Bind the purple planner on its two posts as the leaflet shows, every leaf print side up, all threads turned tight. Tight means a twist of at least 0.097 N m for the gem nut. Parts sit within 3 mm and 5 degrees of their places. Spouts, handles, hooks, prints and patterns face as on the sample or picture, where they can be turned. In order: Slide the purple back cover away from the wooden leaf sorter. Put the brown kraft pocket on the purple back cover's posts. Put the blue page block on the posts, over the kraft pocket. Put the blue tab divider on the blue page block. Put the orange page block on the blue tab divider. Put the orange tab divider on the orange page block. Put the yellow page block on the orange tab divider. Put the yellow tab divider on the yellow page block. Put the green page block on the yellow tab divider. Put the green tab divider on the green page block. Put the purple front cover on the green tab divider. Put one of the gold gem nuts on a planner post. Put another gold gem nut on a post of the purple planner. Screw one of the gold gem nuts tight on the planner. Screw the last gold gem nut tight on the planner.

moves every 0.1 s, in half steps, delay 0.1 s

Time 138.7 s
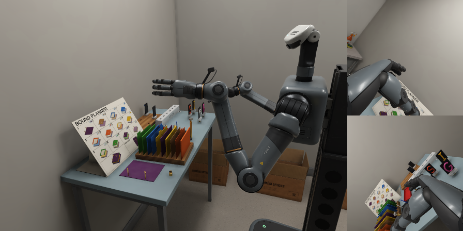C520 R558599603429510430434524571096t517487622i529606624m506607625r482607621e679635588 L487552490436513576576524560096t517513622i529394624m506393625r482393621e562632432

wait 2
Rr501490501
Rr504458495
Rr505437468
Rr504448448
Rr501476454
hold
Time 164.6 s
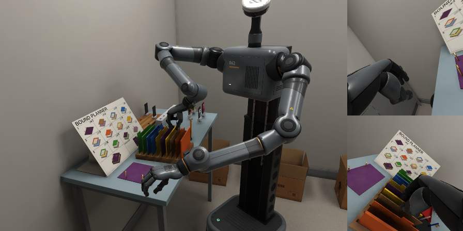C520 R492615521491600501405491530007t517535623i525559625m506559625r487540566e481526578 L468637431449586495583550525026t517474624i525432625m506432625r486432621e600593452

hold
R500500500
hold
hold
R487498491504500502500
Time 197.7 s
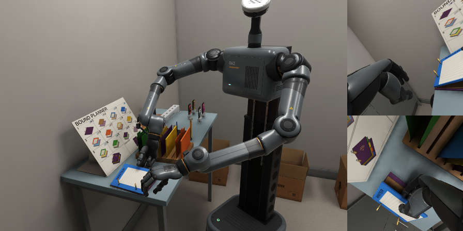C520 R450643480458534416511594532017t517531623i525564625m506565625r487540567e483560584 L468637431449586495583550525026t517474624i525432625m506432625r486432621e599592451

R507494513536500483500i500496500m500498500
R510490519536500483500
R508474519533498487500i500498500 L502500498
R508454519531492491500i500501500 L500500500
R503434514526486497500i500502500
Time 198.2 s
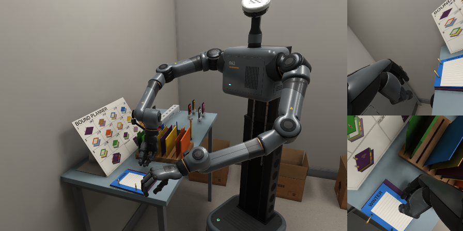C520 R452640485465563430522578559014t517531623i525560624m506563624r487540567e482556578 L468637431449586495583550525026t517474624i525432625m506432625r486432621e599592451

R501422508524478502500i500502500 L500498502
R500418504521472506500
R498422504521468506500i500501500
R499430506521468506500t500502500i500499500m500498500
R499438508519468508500t501510498i500496499m500496499r500500499
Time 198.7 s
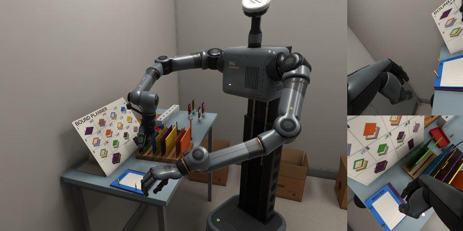C520 R453620487479576439503563578015t517531623i525562624m506563624r487540567e481544576 L468637431449586495583550525026t517474624i525432625m506432625r486432621e599592451

R501446512519468508500t500502500i500499500m500498500r500501500
R504454519519468508500t501505499i500498500m500497499
R506460525519468508500t502516494i499492497m500491496r500500498
R507468529519470508500t500499500i500501500m500499500r500499500
R509474533519470508500t500507498i500496499m500497499r500500499
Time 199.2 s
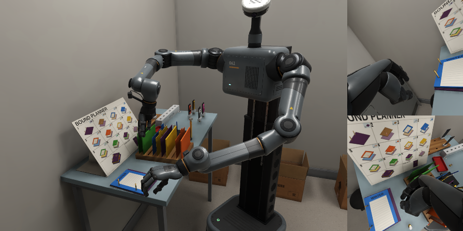C520 R454607492490586449474547584000t518544620i524556623m506555622r487540565e480535577 L468637431449586495583550525026t517474624i525432625m506432625r486432621e599592451

R512478539519468508500t499491504i500503502m500504503r500500502
R514484546520468506500t500498501i500501501m500501501r500500501
R515490552521468506500t499493502m500503501
R517494556519468508500
R518498560519470508500t500497501
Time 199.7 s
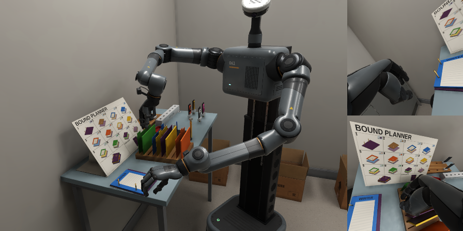C520 R458603505497593464446529579005t517537623i525559624m506558624r487540567e481529585 L468637431449586495583550525026t517474624i525432625m506432625r486432621e599592451

R520504562520470506500
R522508564520468506500
R522512566519468508500e512480541
R522514564521468508500
R520516560521468506500
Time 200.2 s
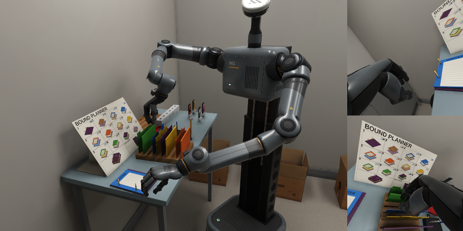C520 R464605523498598481423511563007t517535624i525559624m506559624r487540567e483524597 L468637431449586495583550525026t517474624i525432625m506432625r486432621e599592451

R519522556520470506500
R516526546519470508500 L502500498
R513528535519470508500
R512526525518472506500
R508524517514478503500
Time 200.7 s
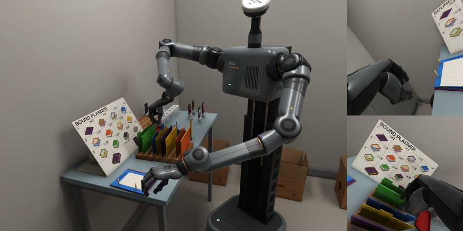C520 R468611535494600496409496542007t517535624i525559624m506559624r487540567e486523604 L468637431449586495583550525026t517474624i525432625m506432625r486432621e600592451

R503518508508488503500
R500512504
R500508502 L498500502
R500506500500500500500
hold
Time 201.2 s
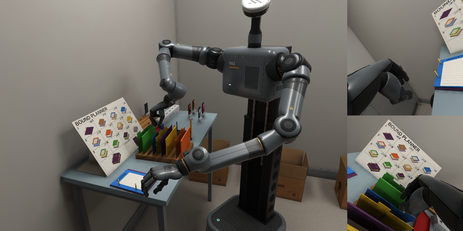C520 R469616538492600502405492531007t517535624i525559624m506559624r487540567e485525604 L468637431449586495583550525026t517474624i525432625m506432625r486432621e599592451

hold
hold
R506504499502500504500
R511510495501500508500
R513518493501498508500
R513524493501498508500
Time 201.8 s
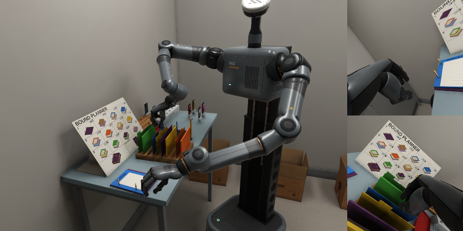C520 R470617538489599503406489531007t517535624i525559624m506559624r487540567e484526602 L468637431449586495583550525026t517474624i525432625m506432625r486432621e599592451

R508528497
R502530498t500503500i500498500m500498501
R500526500t500506500i500496500m500496501
R498520500i500495500m500495500
R500512500t500505500i500495500m500494500
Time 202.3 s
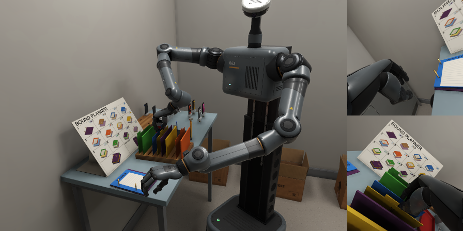C520 R471624537486599504406485530005t517537624i524558625m506558625r487540567e482530597 L468637431449586495583550525026t517474624i525432625m506432625r486432621e599592451

Rt500502499i500499500m500499499
Rt502517493i499493497m500493496r500500499
R500502500t504531484i499485493m500485491r500500497
Rt507540476i498479490m500480488
Rt507538477i498480490m500480488r500500497
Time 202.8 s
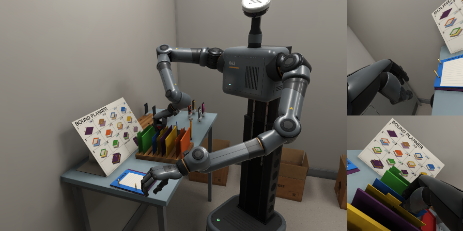C520 R471626537486599503406485530000t517542623i524555625m506555625r487540565e482531596 L468637431449586495583550525026t517474624i525432625m506432625r486432621e599592451

Ri498479489r500500497
R500494500r500500497
R500486500r500500497
R500472500
R500462500r500501497
